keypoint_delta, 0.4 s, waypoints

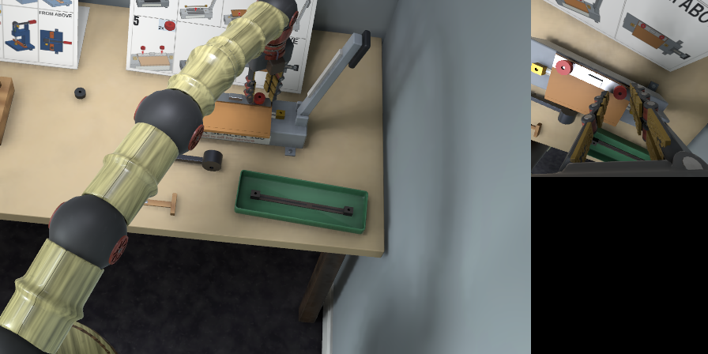R 163 1556 1108, -1 100 0, 91 1 42, 38. Camera 1665, 10 86 49, 99 -11 0

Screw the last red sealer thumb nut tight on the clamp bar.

R489436465465500482537500517
